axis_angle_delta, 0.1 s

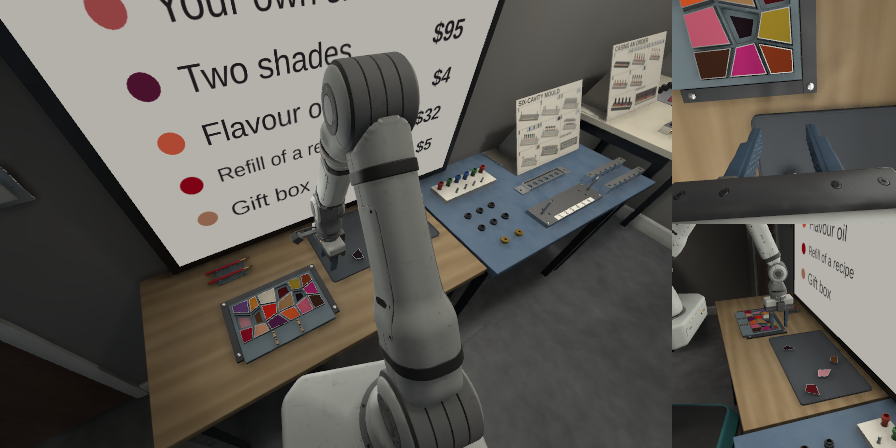R 492 74 65, 0 1 -100, 95 32 0, 47. Base. Camera 1 136 774, 66 -11 -74, -17 -99 0

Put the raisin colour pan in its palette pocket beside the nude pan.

position: 2.0 -5.9 -0.2; rotation: -0.05 0.01 1.00 10.0
base: 0.0 0.0 0.0
